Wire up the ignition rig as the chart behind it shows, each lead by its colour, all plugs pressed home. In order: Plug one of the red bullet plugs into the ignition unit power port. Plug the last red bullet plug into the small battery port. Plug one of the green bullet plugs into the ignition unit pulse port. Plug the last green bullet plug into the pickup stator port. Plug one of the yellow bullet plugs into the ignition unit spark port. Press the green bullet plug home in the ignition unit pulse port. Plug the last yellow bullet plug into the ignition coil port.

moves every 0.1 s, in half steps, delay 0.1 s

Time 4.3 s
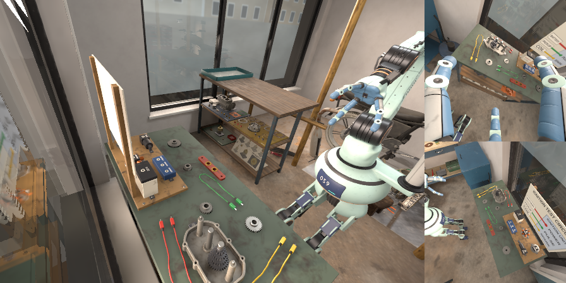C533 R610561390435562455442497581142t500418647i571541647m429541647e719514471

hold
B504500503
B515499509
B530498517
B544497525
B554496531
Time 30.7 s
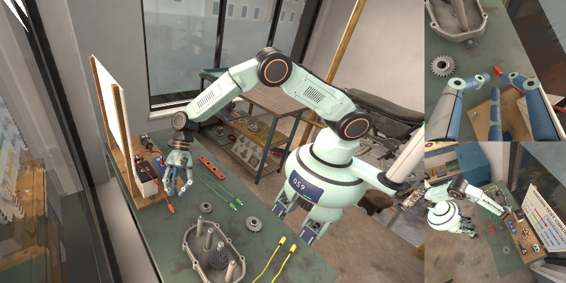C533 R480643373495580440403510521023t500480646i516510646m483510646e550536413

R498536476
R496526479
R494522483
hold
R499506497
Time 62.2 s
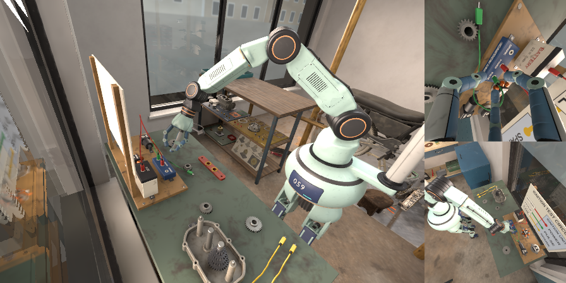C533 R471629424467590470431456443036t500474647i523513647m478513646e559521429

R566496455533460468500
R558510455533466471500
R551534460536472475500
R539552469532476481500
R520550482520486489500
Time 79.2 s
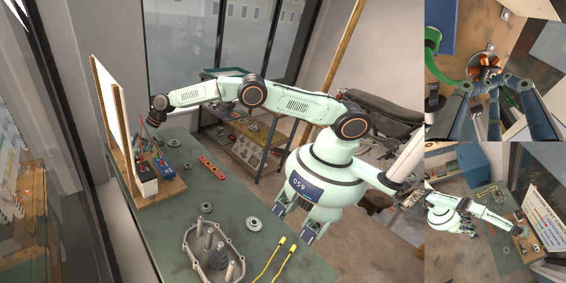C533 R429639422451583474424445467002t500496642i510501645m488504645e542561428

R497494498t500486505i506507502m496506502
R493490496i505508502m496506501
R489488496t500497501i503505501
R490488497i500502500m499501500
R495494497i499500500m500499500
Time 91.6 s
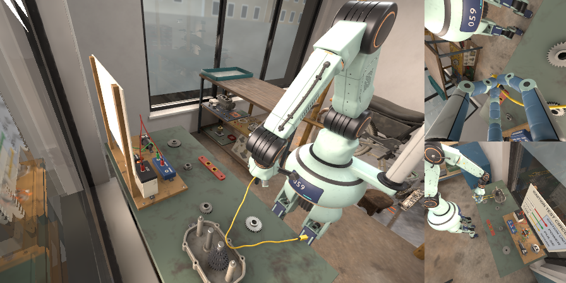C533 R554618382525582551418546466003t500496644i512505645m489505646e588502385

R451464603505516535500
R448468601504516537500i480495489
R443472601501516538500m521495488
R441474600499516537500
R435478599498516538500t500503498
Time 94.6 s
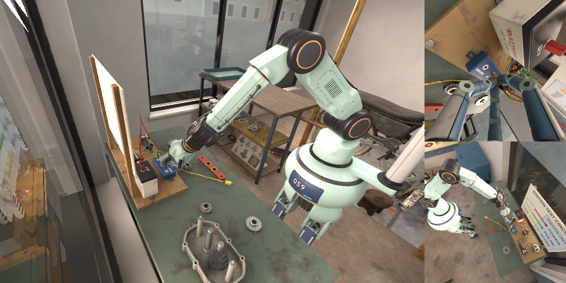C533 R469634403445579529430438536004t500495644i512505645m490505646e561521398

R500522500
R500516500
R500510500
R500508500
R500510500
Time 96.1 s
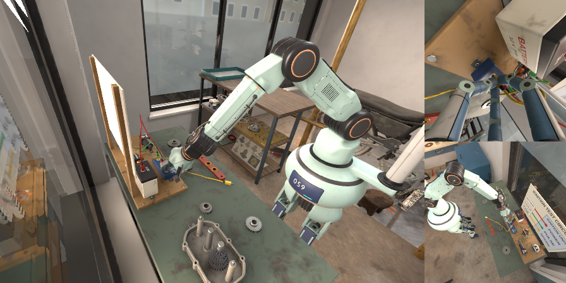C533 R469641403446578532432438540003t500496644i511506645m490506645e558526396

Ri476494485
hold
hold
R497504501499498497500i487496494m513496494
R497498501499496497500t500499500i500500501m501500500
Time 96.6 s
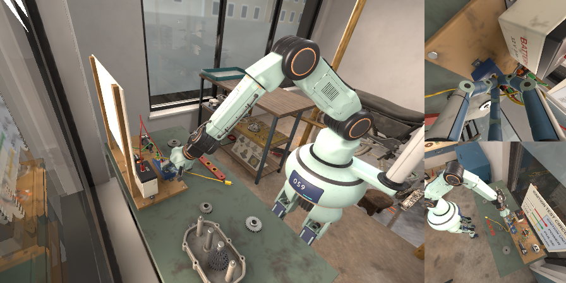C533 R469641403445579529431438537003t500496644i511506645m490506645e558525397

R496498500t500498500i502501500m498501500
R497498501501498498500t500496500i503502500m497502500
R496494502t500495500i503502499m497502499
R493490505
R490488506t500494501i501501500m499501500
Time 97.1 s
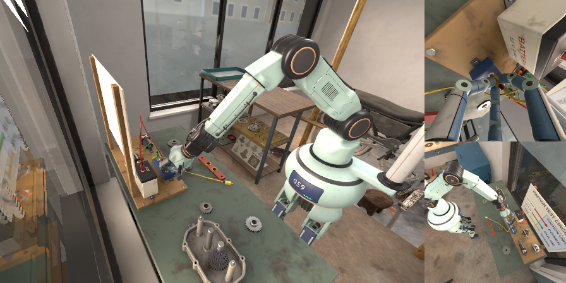C533 R468639403446579528429439536012t500492644i515508645m486508645e559525398

R490488506i498499500m501500500
Rt500496500
Ri498499500
hold
Rt500496502i498499501m501499502
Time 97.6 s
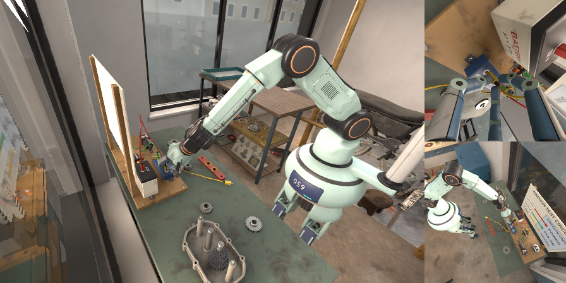C533 R467638404446579528429439536015t500485644i514507645m487508645e559524399

Rt500496502
Rt500496502i497499501m502499501
Ri496498500m504498500
Ri496498500m505497500
Ri498499500
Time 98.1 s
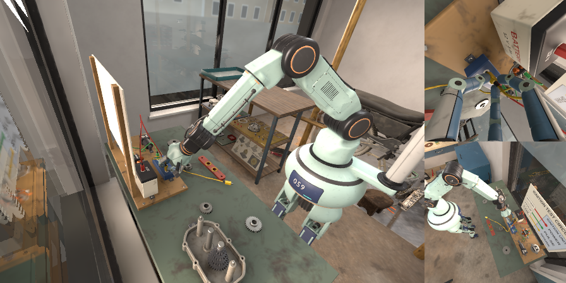C533 R467638404446579528429439536014t500481647i511506647m489507647e559524399

Rt500503499i496498498m503498498
Rt500506498i493496496m507496496
Rt500507498i492496496m507496496
Rm507496496
hold
Rt500503498i493496496
hold
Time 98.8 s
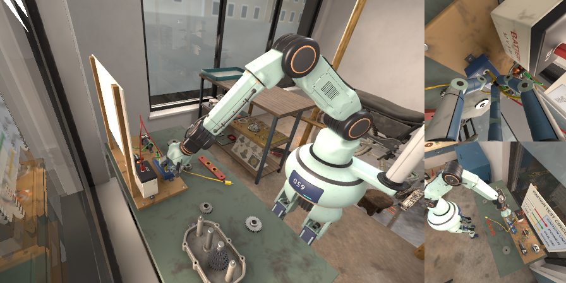C533 R467637404446579528429439536009t500484646i510506646m491505646e559524399

R500502500
R502504501
R503506499
R503510499t500503499
R504514498
R504518498i493495496
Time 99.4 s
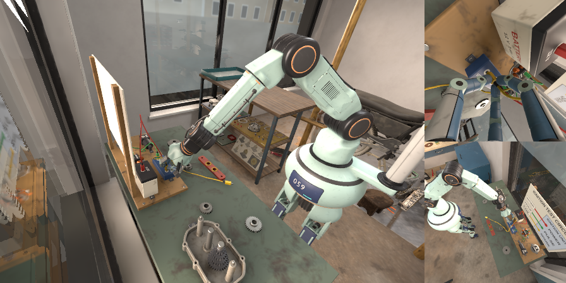C533 R467638404446579528430439536008t500485645i509506646m491506646e559524398

R504520498t500501500i493494496
R505520499
R505520499t500501500i493494497
R504514498
R505514496
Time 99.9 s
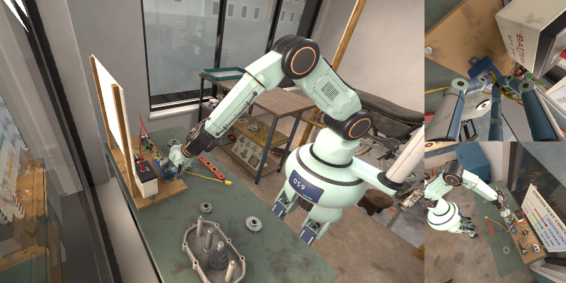C533 R468639404445579529430438536009t500487645i509508646m491508646e559525398

R504514498i494493496
R500514500i494492496
hold
hold
R498502499500500500500
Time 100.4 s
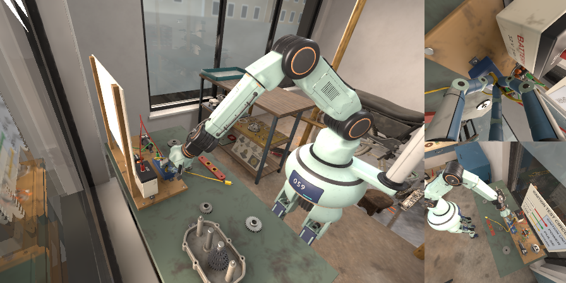C533 R468640403445579529430438536010t500488645i509509646m491509647e559525398

hold
hold
hold
hold
R499500502
R498496503i496496498m505496498
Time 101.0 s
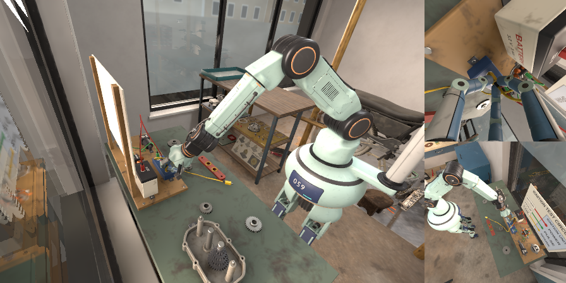C533 R468639404445578529430438536008t500487645i509507646m490507646e559525398

Ri498499499m502499499
R500498500t500500499i501502500m499502500
Rt500498500i502503500m497503500
hold
Rt500499500
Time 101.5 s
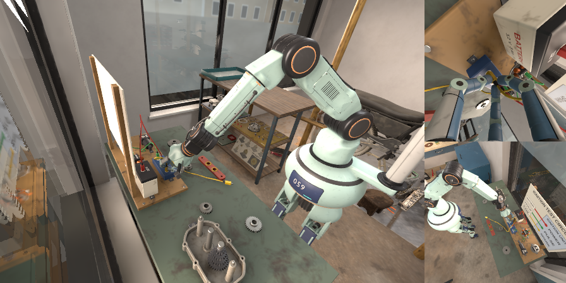C533 R468638404445579529430438536011t500485645i510508646m489507646e559524398

hold
R500500500i503501500m497501500
R501498498i503501500
R503494499t500500501i503501500
R505494499t500499501i502500500
R507492495t500499501
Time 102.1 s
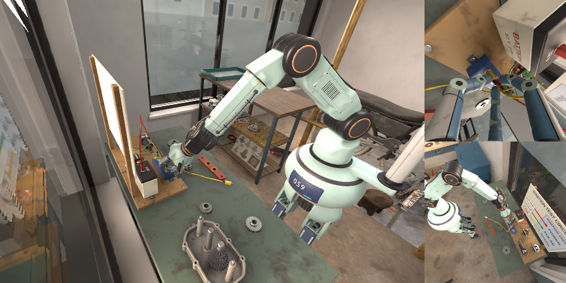C533 R468637404445579529430438536017t500484645i514509646m485509646e559524398

R510486494501500498500t500495501i504501500m496501500
R516472496502498492500
R520460498505494484500
R516452509503490474500m499501500
R509448519502484464500
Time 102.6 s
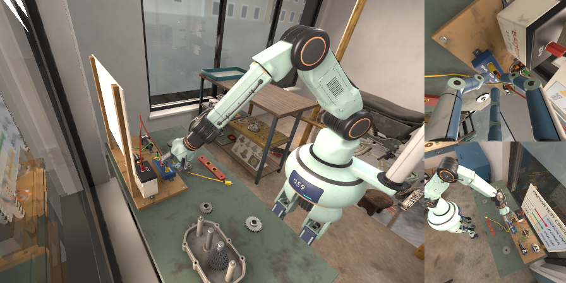C533 R472630403451582529424443532025t500479647i517510646m482510646e563519398

R504450528499478462500
R500456539490468462500
R495466548482460467500
R491478555475456479500
R487494557472452493500
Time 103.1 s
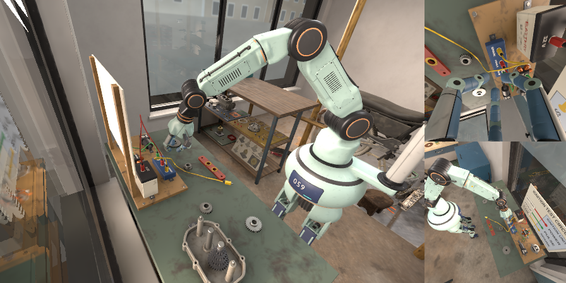C533 R472619412472595512405471510026t500479647i518510646m482511646e565514408

R486508556473452507500
R481522552477454519500
R479536543482456531500
R474546536488462540500
R471550525499472541500
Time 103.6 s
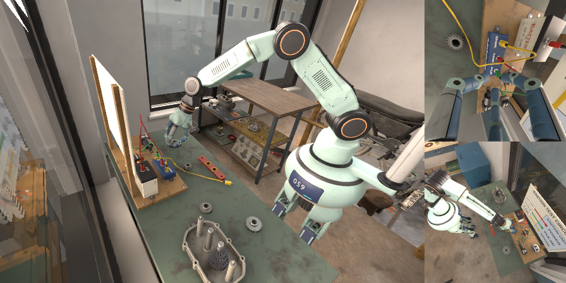C533 R467624425461590479413457477026t500479647i518510646m482511646e562517424

R472548516503482534500
R476536505504490521500
R484522500501496510500
R492510498
hold
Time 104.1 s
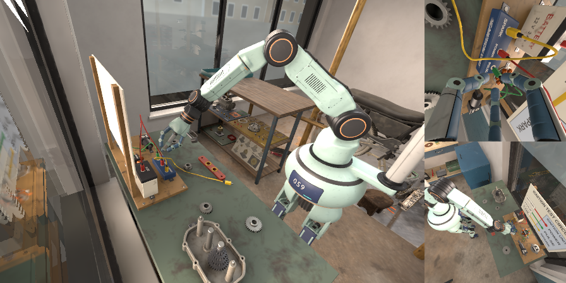C533 R461633427446580475427440467026t500479647i518510646m482511646e558524429

hold
R491510495502500501500
R482518492t500504498i496497498m505497498
R477520489t500501500i500499500m500499500
R476518490t500505498i494497497m506496497
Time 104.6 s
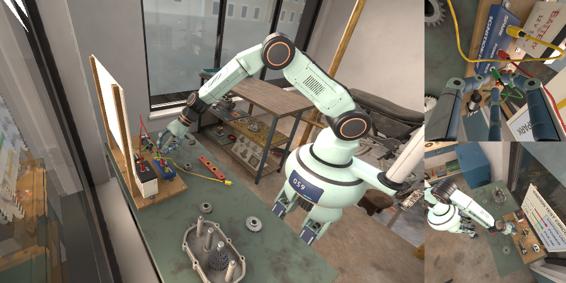C533 R458635426446580475427440467022t500481646i516509646m484510646e556526429

R480512491t500509497i489494495m511494495
R483504493t500511495i486492493m514492493
R490500497t500496502i504503503m496503503
Ri509506505m491506505
R500502500t500490504i510507505m490507505
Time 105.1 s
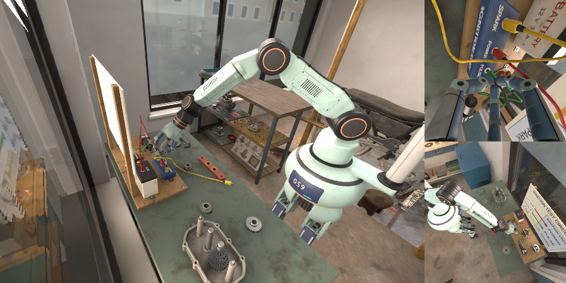C533 R454637424445580475427440467010t500486644i511506644m489506644e553530428

Rt500502501i499500502m501500502
Rm505498500
Ri494497499m506497499
Rt500505500i494496499m506496499
Rt500505500i495496499m505497499
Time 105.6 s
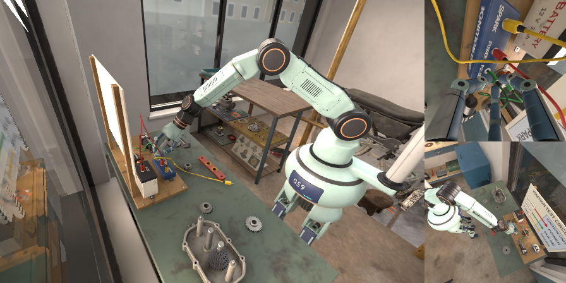C533 R454638424445580475427440467013t500485646i513508647m488507647e553531428

Ri495497500m505497500
Rt500504498i494496497m506496497
Rt500505497i492495495m508496495
hold
hold
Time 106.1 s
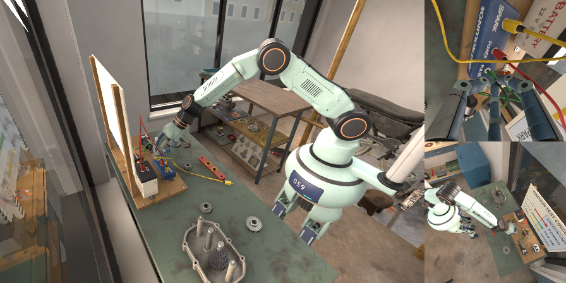C533 R454637424445580475427440467007t500489646i510506647m490505647e553530428

Rt500505498m508496496
hold
R501500498
R502502497
R502504497
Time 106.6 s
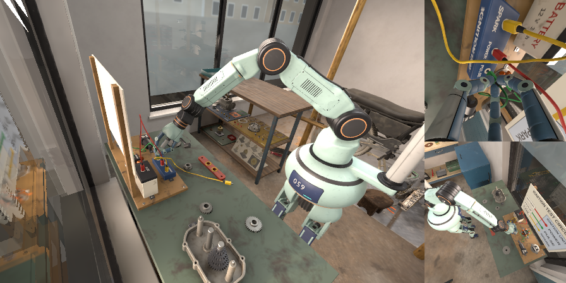C533 R454637424445580475427440467006t500489646i510506647m490505647e553530427

R503504499
R503506499
R504512500i492495496
R504516500500500500500m507495496
R506518501
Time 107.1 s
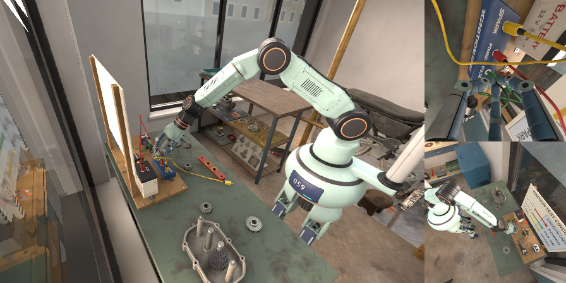C533 R455638424445580475428440467006t500491645i510507647m491507647e554530427

R506520501t500502499
R503520502m508493495
R504520500
R503514499
R504514500
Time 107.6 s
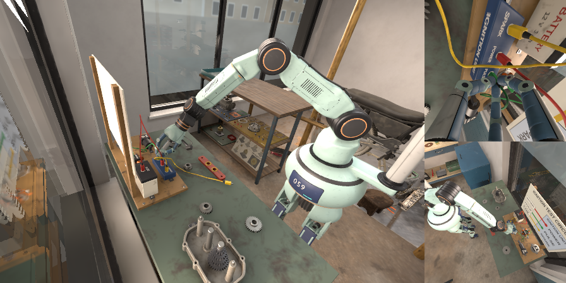C533 R456639424444579475428439467006t500492645i510507647m491507646e553530428

R502514501
R500512500m507494496
Rt500501499
hold
hold
R498504499
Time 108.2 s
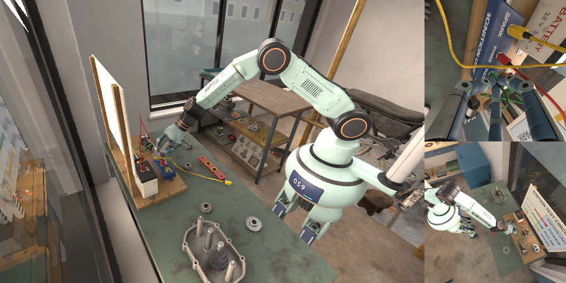C533 R456639424444579475428439467006t500492644i510508647m491508646e553530428

R498496499i494495497m506495497
Ri498499499m502499499
R500498500t500499500i501502500m499502500
Rt500497500i503504500m497504500
Rt500495500i504504500m496504500
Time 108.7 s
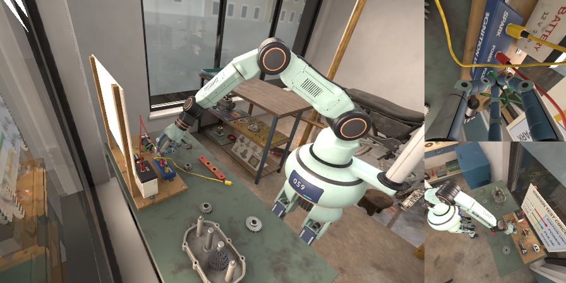C533 R456639424445580475427440467006t500492644i510507647m490506647e554530428

Rt500496500
Rt500496501i503501500m497501500
Rt500496501i502499500
Rt500497502m499499500
R502498501t500497501
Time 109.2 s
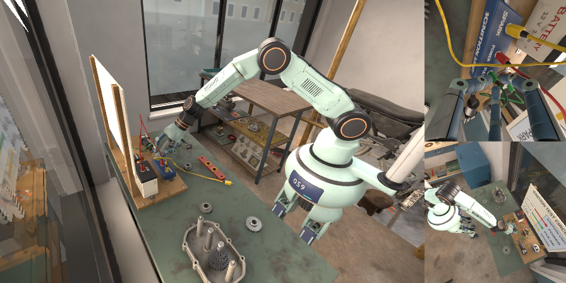C533 R456638424445580475427440467018t500485645i515510647m485510646e554530428

hold
R502496501
R503494502
R510490503
R513486505t500498500i502501500m498501500
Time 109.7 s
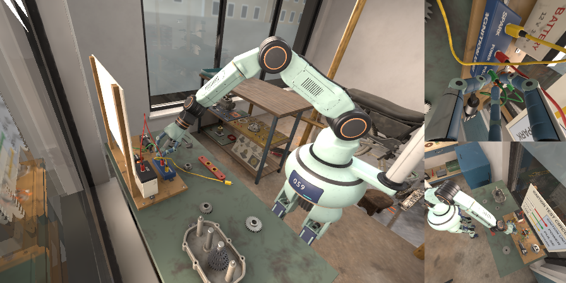C533 R456637424445580475427440467019t500483646i515509647m485509646e554529428

R521476508497502498500
R533466508491502492500
R554456506479504481500m499500500
R571454502467506469500
R574462497465508461500
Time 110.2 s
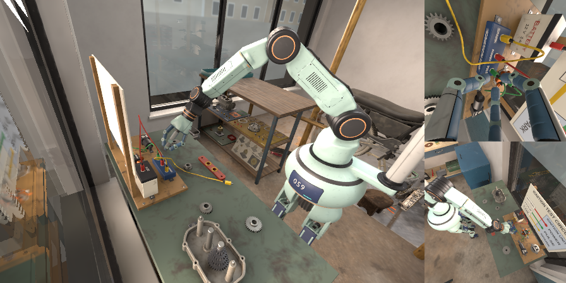C533 R466629426452581468421444475023t500481646i517510647m483510646e560521430

R571476493466508455500
R563488488473510452500
R560492484477512447500
R557496482483512446500
R554498483490512446500
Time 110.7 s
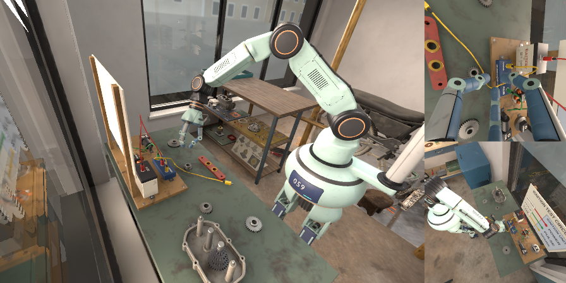C533 R485623423483585450403478496023t500481646i517510647m483510646e563518433

R552502482496514444500
R551504481500514444500
R548508482504514446500
R546510481508514447500
R548514477514514448500
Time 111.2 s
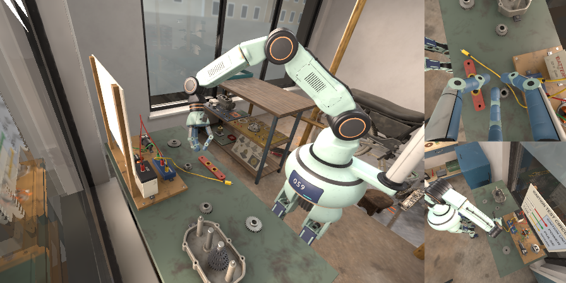C533 R500624418518584449404527510023t500481646i517510647m483510646e559522432

R548516477518514450500
R548524477519514451500
R548532477523514453500
R545540475524512459500
R539544477522510466500
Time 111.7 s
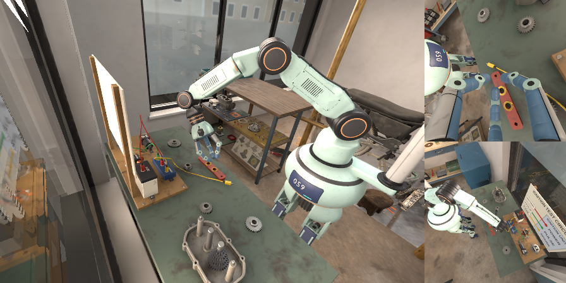C533 R514630412549578460427562531023t500481646i517510647m483510646e554530427

R528538484514506480500
R517528491506502490500
R509514496
hold
hold
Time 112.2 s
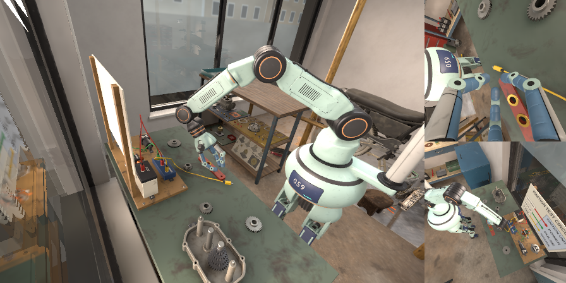C533 R520638409558574465438568539023t500481646i517510647m483510646e550536423

hold
R511518493
R523534484501500503500
R530544480
R531544479
R529542482
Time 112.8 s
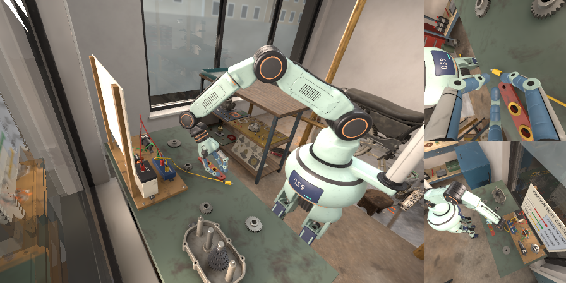C533 R524644407557574465437567539023t500481646i517510647m483510646e550536422

R525534489
R521528492
R516522493t500504501i495497500m504498500
R509514496
R503508499499502502500t500504500m504500500
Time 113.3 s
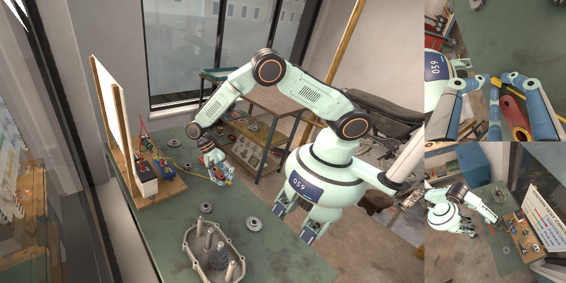C533 R530652403557574465437567539021t500481646i516509647m483507646e549538420

R500506500t500506500i495499500m505499500
R500506500500500500500t500506499i500502500m501502500
Rt500505500
Rt500501500i498502500m502503500
Rt500505497i491498497m509499497
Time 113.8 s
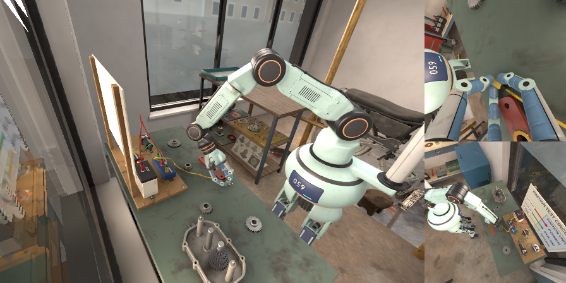C533 R531653403556575465437566539010t500489647i513504646m486504646e549538420

Rt500510494i485494493m515495493
R498500499t500513492i481492489m519493489
R498494499
R500486500t500509495m519493489
R500476500t500506497m520493489
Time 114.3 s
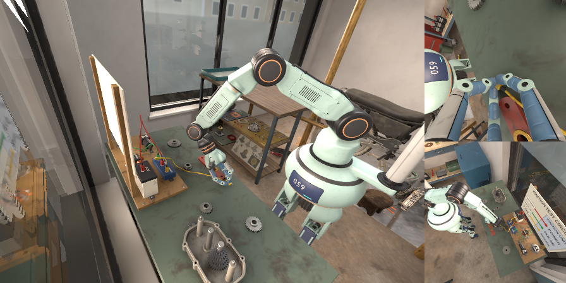C533 R531653403557575465437567539003t500495643i510503645m487504646e549538420

R500468500t500505498i482494489
R500466500
R500478500t500504498
Rm521494488
hold
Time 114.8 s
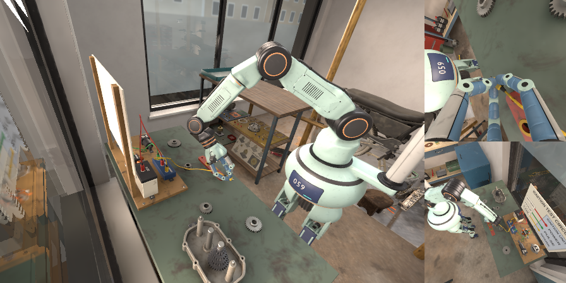C533 R531646403556575465436566540003t500495643i510503645m487504646e552532420

hold
R496480502499500502500t500504498i481495489
R486460508499500506500
R463442524499498518500
R440436539497498529500t500503499i480495489m521495488
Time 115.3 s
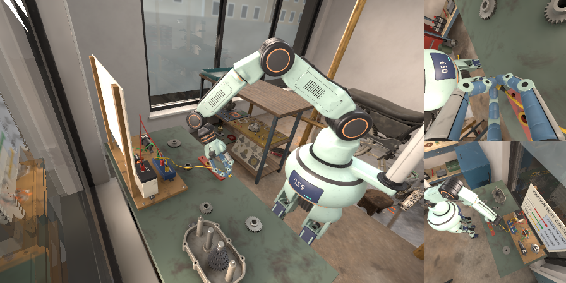C533 R528640404554577465434564539003t500495643i510503645m487504646e553529420

R422442550496498535500
R417456555498496536500
R411466557500496539500i480496488
R411472557501496542500
R408474558504494544500m521495488
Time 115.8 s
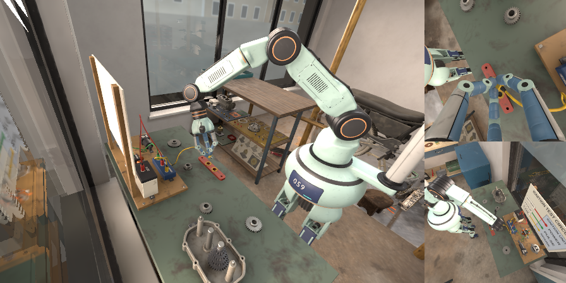C533 R505627418526589464415539535003t500495644i510504646m487504646e559522427

R408478558507494543500t500502499m521496488
R408482558507494543500i480496489
R408486558509496544500m522496488
R406488558511496544500
R407492557514496543500t500501499
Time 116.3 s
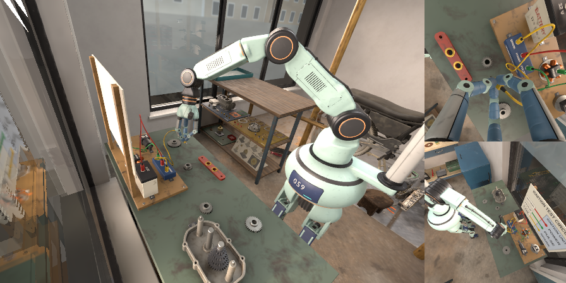C533 R479622434491595470405501531003t500495644i510504646m487504646e560522433

R406494558515496541500t500501500m522495487
R404496557517496542500
R404502557518496541500t500501500i480497488
R405506556519498539500
R402514556520498537500i479497488
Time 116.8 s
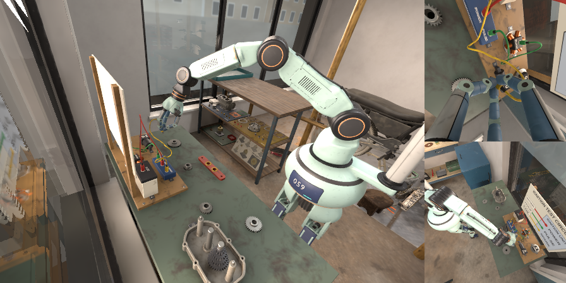C533 R452621450458589481411462524003t500495644i510504646m487504646e556529437

R405524551519500532500m523496487
R417538542517500526500
R432546532515500522500
R458540517508500514500
R478530506503502506500m523496486
